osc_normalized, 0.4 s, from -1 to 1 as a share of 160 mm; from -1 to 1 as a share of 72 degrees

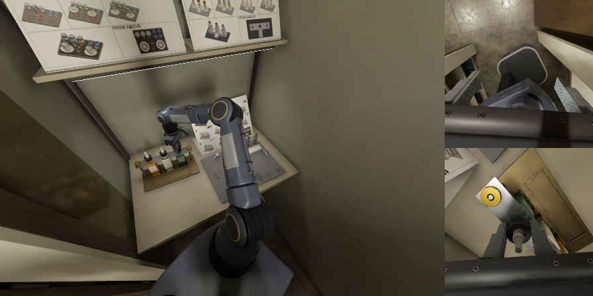R 591 -274 157, 0 0 -100, -55 84 0, 34. L 169 386 390, 0 0 -100, 82 -57 0, 110. Base. Head -45 48. Camera 27 -56 778, 47 -47 -75, -71 -70 0

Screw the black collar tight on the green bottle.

[0.000, 0.000, 0.000, 0.000, 0.002, -0.002, 0.17, 0.000, 0.000, 0.000, 0.000, 0.000, 0.000, -1.00, 0.000, 0.000, 0.000, 0.000, 0.000]
